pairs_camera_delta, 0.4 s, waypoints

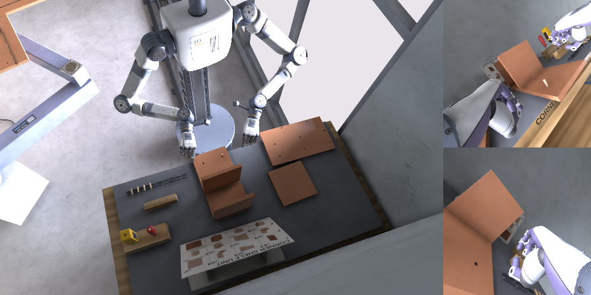R -143 67 1419, -3 95 32, 20 32 -93, 7, tips 17 31 106, 18 63 108, 6 43 74, -10 40 66, -21 39 59. L 108 -12 1494, -19 82 53, 14 -51 85, 0, tips 21 -44 80, 17 -47 124, 6 -44 74, -10 -40 66, -22 -39 60. Base. Camera 1412, 0 -43 -90

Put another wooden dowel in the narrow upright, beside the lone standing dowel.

R: position x=-83 y=+35 z=-17 rotation rx=-1.6 ry=+40.8 rz=+17.7 grip=+1 thumb thumb_x=+0 thumb_y=+0 thumb_z=+0 index index_x=+0 index_y=+0 index_z=+0 middle middle_x=+0 middle_y=+0 middle_z=+0 ring ring_x=+0 ring_y=+0 ring_z=+0 little little_x=+0 little_y=+0 little_z=+0 | L: position x=-18 y=+6 z=-3 rotation rx=-0.3 ry=-0.3 rz=+0.1 thumb thumb_x=+0 thumb_y=+0 thumb_z=+0 index index_x=+0 index_y=+0 index_z=+0 middle middle_x=+0 middle_y=+0 middle_z=+0 ring ring_x=+0 ring_y=+0 ring_z=+1 little little_x=+0 little_y=+0 little_z=+0 | base forward=+0 left=+0 turn_left=+0.0
